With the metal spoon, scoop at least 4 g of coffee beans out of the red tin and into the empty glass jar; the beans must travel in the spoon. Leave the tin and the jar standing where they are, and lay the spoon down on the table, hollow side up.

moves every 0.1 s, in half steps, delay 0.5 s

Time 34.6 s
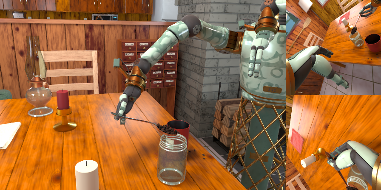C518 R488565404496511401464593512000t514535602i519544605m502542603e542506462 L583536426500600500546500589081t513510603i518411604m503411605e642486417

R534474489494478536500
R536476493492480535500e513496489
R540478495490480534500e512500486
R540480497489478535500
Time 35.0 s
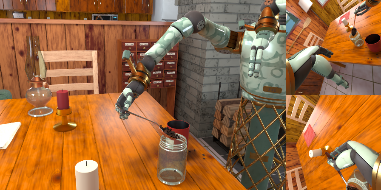C518 R492558398510511401437578502000t514535602i519544605m502542603e544503461 L583536426500600500546500589081t513510603i518411604m503411605e641486417

R540480497488478534500
R540480497489478533500
R540480497489480533500
R538482498490482531500
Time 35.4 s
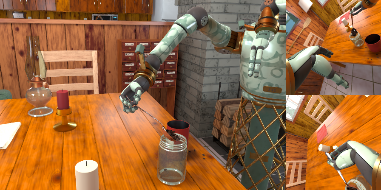C518 R498553396521510403422561489000t514535602i519544605m502542602e547500460 L583536426500600500546500589081t513510603i518411604m503411605e641486417

R532484500493484526500
R523488499495488518500
R516492500496492511500
hold
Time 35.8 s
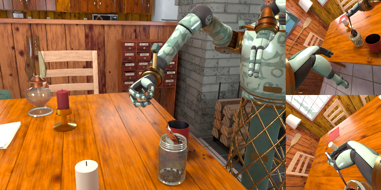C518 R506549395534510407412538472000t515535602i519544605m502542602e549499458 L583536426500600500546500589081t513510603i518411604m503411605e641486418

hold
hold
hold
R503492502
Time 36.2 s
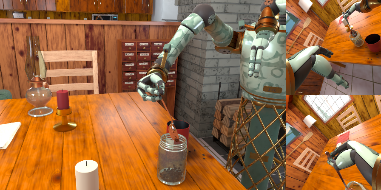C518 R513545394542512410410518460000t515535602i519544605m503541602e550499457 L583536426500600500546500589081t513510603i518411604m503411605e641486417

R503484502
R505470503502500501500
R504458505504500500500
R504456509507498499500
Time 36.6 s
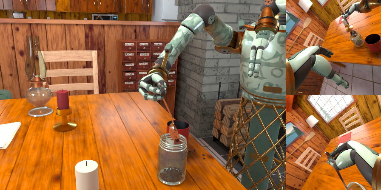C518 R514545394544512411411516458000t515535602i519544605m503541602e550499457 L583536426500600500546500589081t513510603i518411604m503411605e641486418

R503460515514496499500e517474507
R499478527528494499500
R498502540539492499500
R496528553547490499500
